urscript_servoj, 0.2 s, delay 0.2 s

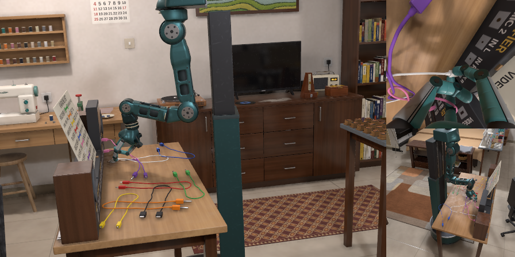R joints 0 -13 118 -3 -112 -10, 380 -17 64, 53 8 -84, 83 13 54, 21, tips 0 30 107, 11 7 149, -11 7 149. Torso joints 767. Base. Camera -53 1838 628, 5 -97 -23, -100 -4 -5
servoj([0.0018, -0.2229, 2.0618, -0.0505, -1.9541, -0.1734])
rq_move(219)
set_thumb([0.000, 0.030, 0.107])
set_index([0.011, 0.007, 0.149])
set_middle([-0.011, 0.007, 0.149])
set_torso([0.767])
set_base([0.000, 0.000, 0.0000])

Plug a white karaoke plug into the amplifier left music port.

servoj([-0.3381, -0.2617, 2.0089, -0.0167, -1.7914, 0.1185])
rq_move(245)
set_thumb([0.000, 0.029, 0.106])
set_index([-0.006, -0.003, 0.138])
set_middle([0.007, -0.003, 0.137])
set_base([0.000, 0.000, 0.0004])
